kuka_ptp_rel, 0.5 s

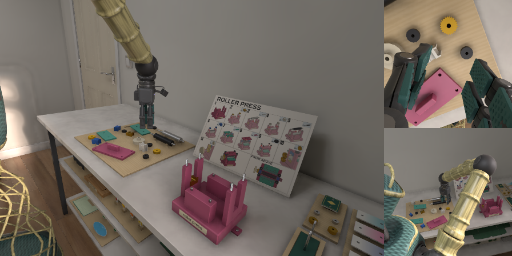R joints 130 17 40 105 -54 -53 70, 710 -38 155, 0 -2 -100, -21 -98 2, 49. Torso joints 617. Base. Camera 634 -856 442, 30 89 -35, 95 -29 7

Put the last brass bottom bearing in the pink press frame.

PTP_REL {A1 -0.40, A2 -14.42, A3 1.64, A4 -1.66, A5 6.20, A6 6.31, A7 24.53}
